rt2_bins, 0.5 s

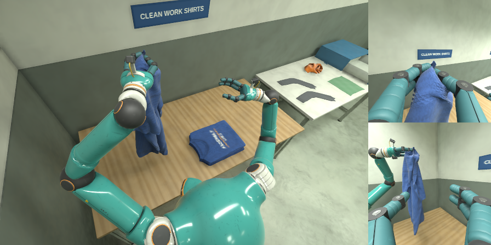R 386 -255 602, 47 87 17, 88 -47 1, 80, tips 0 -49 146, 12 48 147, -12 48 147. L 440 88 799, 90 -43 4, -43 -90 0, 3, tips 0 12 145, 12 -5 147, -12 -10 144. Base. Camera -76 219 1099, 56 -33 -76, -47 -88 4

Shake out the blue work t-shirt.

0 128 128 128 128 128 128 92 128 128 128 128 128 128 128 128 128 128 128 128 128 128 128 255 128 128 128 128 128 128 128 128 128 128 128 128
